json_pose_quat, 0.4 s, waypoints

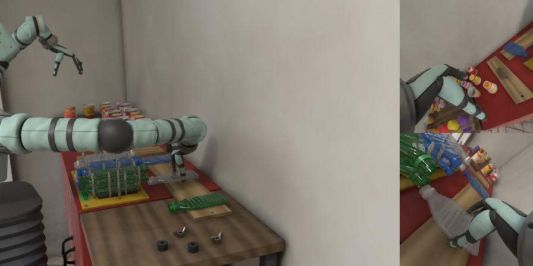R 592 -253 30, 0 0 -100, 17 99 0, 46, tips 13 -2 105, 13 78 106, 6 36 60. L 398 249 341, 0 0 -100, -100 0 0, 81, tips 13 10 103, 18 -89 104, 3 -90 105. Base. Camera -54 -1397 506, 52 82 -25, 84 -54 -2
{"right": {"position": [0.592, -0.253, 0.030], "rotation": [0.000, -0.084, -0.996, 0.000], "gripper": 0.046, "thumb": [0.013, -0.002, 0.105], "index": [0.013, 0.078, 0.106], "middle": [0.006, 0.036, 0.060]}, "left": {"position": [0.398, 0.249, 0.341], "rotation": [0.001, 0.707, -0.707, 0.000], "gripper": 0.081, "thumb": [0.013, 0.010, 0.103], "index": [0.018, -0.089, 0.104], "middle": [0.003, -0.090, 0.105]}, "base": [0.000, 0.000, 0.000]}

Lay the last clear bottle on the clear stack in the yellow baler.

{"right": {"position": [0.590, -0.251, 0.100], "rotation": [-0.002, -0.089, -0.996, 0.001], "gripper": 0.031, "thumb": [0.013, 0.008, 0.105], "index": [0.013, 0.068, 0.106], "middle": [0.006, 0.036, 0.057]}, "left": {"position": [0.398, 0.250, 0.341]}}
